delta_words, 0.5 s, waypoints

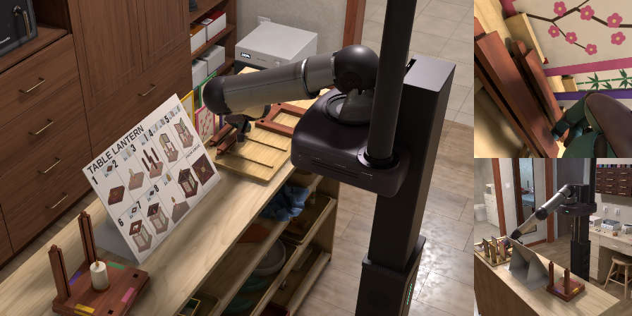R 16 1265 1858, 28 83 49, -87 0 50, 10, tips 15 28 125, 15 63 126, 6 44 74, -10 40 66, -21 39 60. Base. Camera 2148, 0 60 80, 100 0 0

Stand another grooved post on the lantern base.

R left 2 up 31 near 4 close 10t500505499i501494498m500500495r500500496l500500496 B500500500
